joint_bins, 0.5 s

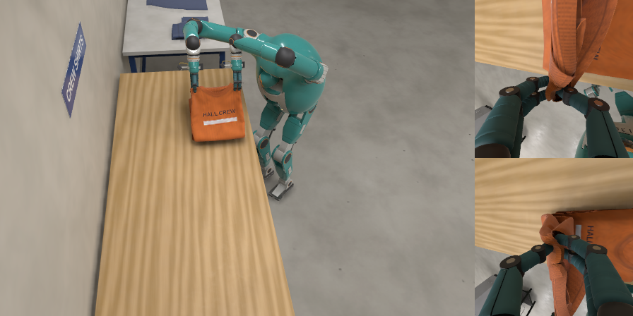R joints 118 72 -70 95 -75 79 3, 570 -159 1069, 27 29 -92, -60 -70 -40, 1, tips 0 -8 142, 12 10 145, -12 10 145. L joints 149 32 -88 99 -69 98 -37, 405 -21 1071, 27 31 -91, -59 -70 -41, 3, tips 0 10 142, 12 -12 145, -12 -10 144. Torso joints 412. Base. Camera 1715 1168 2375, -52 -46 -72, -69 73 3

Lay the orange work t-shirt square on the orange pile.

118 148 132 149 129 119 127 0 128 128 128 128 128 128 128 128 128 131 111 129 124 130 128 140 0 128 128 128 128 128 128 128 128 128 128 128 128 128
